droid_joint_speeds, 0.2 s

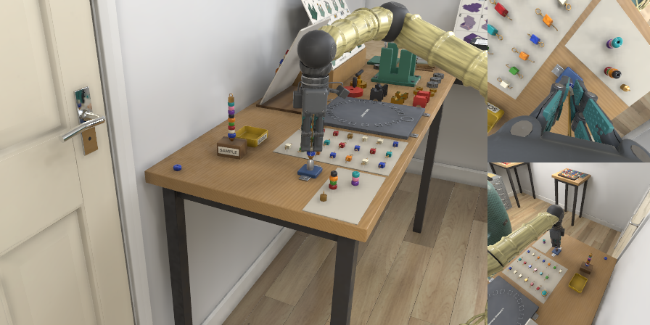R joints 115 50 77 115 107 90 -117, 648 -186 84, 0 0 -100, 0 100 0, 10. Torso joints 431. Base. Camera 740 942 569, 6 -90 -43, -100 -6 -1

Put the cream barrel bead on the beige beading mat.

[0.10, -0.03, 0.04, -0.05, 0.11, 0.09, -0.01, 0.94, 0.000, 0.000, 0.000, 0.00]
